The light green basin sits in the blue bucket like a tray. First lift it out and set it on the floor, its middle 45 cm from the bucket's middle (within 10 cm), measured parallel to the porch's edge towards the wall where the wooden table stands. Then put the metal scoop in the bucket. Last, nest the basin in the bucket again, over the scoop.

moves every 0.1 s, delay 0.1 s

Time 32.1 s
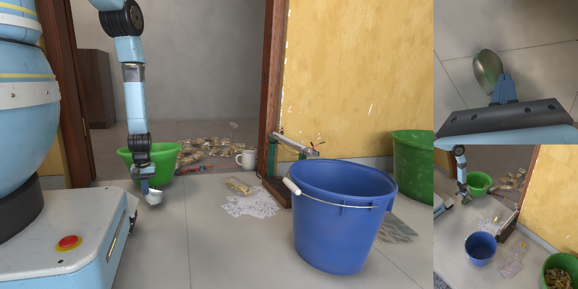C516 R425624480501600503402502482001e421454474

R511499499
R511499500
R511498500
R511498499
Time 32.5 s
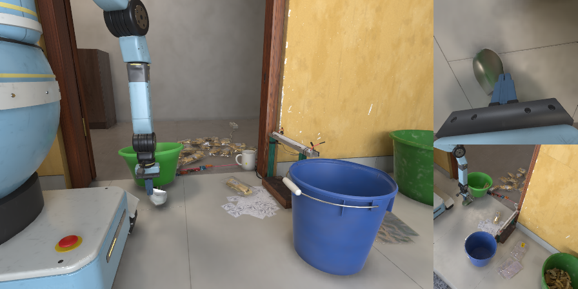C516 R430624480501600503402501482001e425454473

R511498500
R512498500
R512498500
R513495500
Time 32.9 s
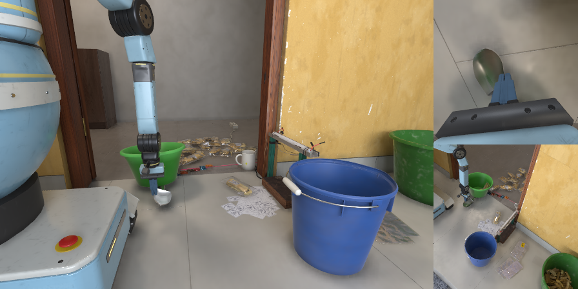C516 R435624479501600503402501482001e430454471

R515485499
R518473497
R522461495
R524453494
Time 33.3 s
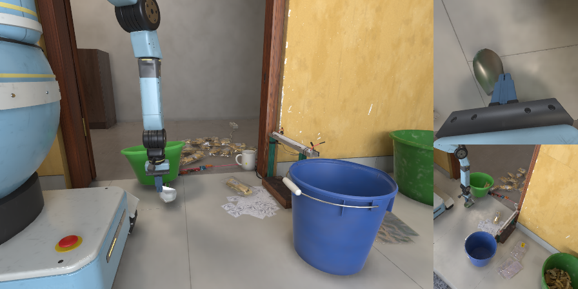C516 R442616478501600503402502482001e437444475

R524449493
R525449492500499500500
R527450491500497499500
R529452489500495498500
